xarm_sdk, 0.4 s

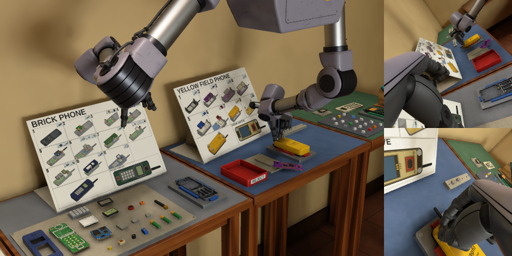R 305 -331 57, -1 0 -100, 41 -91 -1, 5, tips 15 35 124, 21 55 125, 5 56 124, -12 41 58, -27 38 53. L 320 281 294, 0 -17 -98, -18 97 -17, 96, tips 15 12 123, 26 -105 124, 5 -106 125, -16 -106 122, -40 -102 103. Base. Camera -834 987 767, 73 -58 -36, -63 -78 -3
right.set_servo_cartesian([305.0, -330.7, 56.6, -179.7, 0.3, 23.9])
right.set_gripper_position(45)
right.move_thumb(15.4, 35.4, 124.3)
right.move_index(21.1, 55.1, 125.3)
right.move_middle(5.0, 56.0, 124.4)
right.move_ring(-11.5, 40.8, 58.0)
right.move_little(-27.3, 38.2, 53.1)
left.set_servo_cartesian([319.8, 281.4, 293.5, -170.2, -1.9, -170.0])
left.set_gripper_position(850)
left.move_thumb(15.0, 12.0, 123.1)
left.move_index(25.9, -105.5, 124.4)
left.move_middle(5.0, -106.2, 125.3)
left.move_ring(-16.1, -106.3, 121.7)
left.move_little(-39.7, -102.1, 103.2)
base.move(0.0, 0.0, 0.0)

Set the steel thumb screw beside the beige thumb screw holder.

right.set_servo_cartesian([305.0, -331.6, 57.5, -179.8, 0.0, 72.1])
right.set_gripper_position(0)
right.move_thumb(16.3, 49.2, 120.0)
right.move_index(20.2, 48.1, 122.6)
right.move_middle(5.0, 51.1, 122.3)
right.move_ring(-11.5, 41.4, 56.9)
right.move_little(-27.3, 39.1, 51.4)
left.set_servo_cartesian([319.7, 280.9, 293.4, -170.2, -1.9, -170.0])
